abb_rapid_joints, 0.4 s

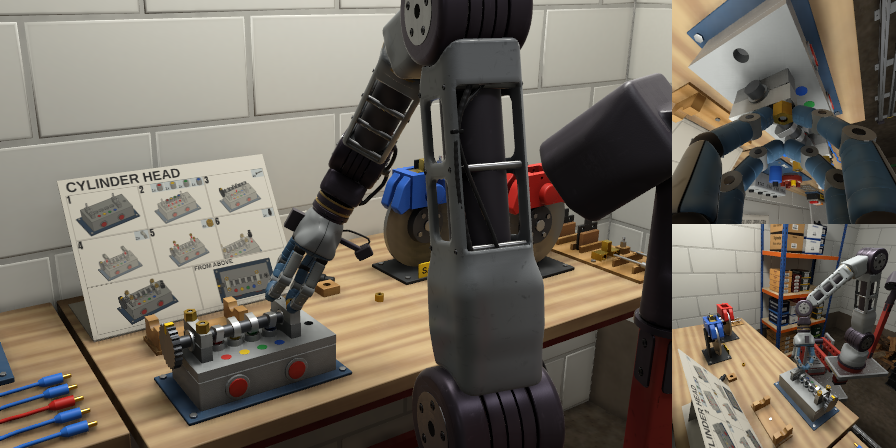R joints 79 7 124 39 50 166, 513 -400 139, 49 -1 -87, 2 100 0, 14, tips 18 -15 147, 18 14 146, -18 6 146, -18 -7 146. Torso joints 277. Base. Camera 550 650 591, -11 -95 -30, -99 12 -1
MoveAbsJ [79.3,7.2,123.5,38.6,49.5,166.2], vmax, fine, tool0;
g_MoveTo 13.6;
Set_thumb [17.7,-15.1,146.6];
Set_index [18.4,14.4,146.3];
Set_middle [-18.4,5.9,146.5];
Set_ring [-18.4,-6.6,146.3];
Set_torso [277.2];
Set_base [0.0,0.0,0.0];

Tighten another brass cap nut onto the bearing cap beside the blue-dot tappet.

MoveAbsJ [79.2,6.7,124.4,39.3,47.8,167.3], vmax, fine, tool0;
g_MoveTo 21.5;
Set_thumb [18.1,-20.4,146.1];
Set_index [18.4,19.5,145.8];
Set_middle [-18.4,11.8,145.8];
Set_ring [-18.4,-12.3,145.8];
Set_base [0.0,0.1,0.0];
